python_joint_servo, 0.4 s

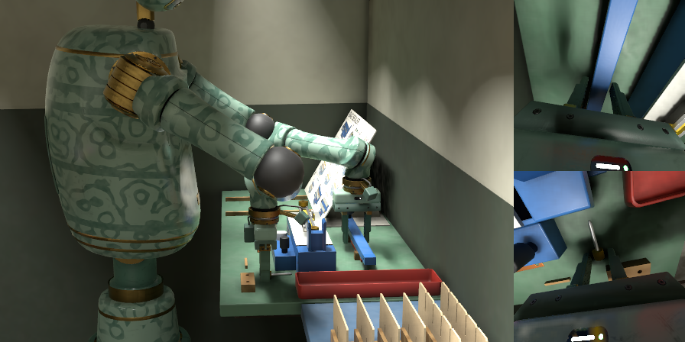R joints 66 24 -107 113 -153 92 -110, 294 -66 832, -1 0 -100, -1 -100 0, 30. L joints 57 15 -63 65 84 -105 -15, 529 122 851, 0 0 -100, -100 1 0, 40. Torso joints 391. Base. Camera 208 -1718 1425, 4 98 -21, 100 -5 -1
right.servo_j([1.158, 0.418, -1.859, 1.972, -2.662, 1.600, -1.913])
right.gripper.move(0.030)
left.servo_j([0.994, 0.261, -1.102, 1.135, 1.467, -1.837, -0.260])
left.gripper.move(0.040)
torso.move(0.391)
base.move(0.000, 0.000, 0.000)

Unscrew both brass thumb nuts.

right.servo_j([1.181, 0.420, -1.853, 1.997, -2.648, 1.619, -1.911])
left.servo_j([1.006, 0.272, -1.098, 1.163, 1.494, -1.871, -0.233])
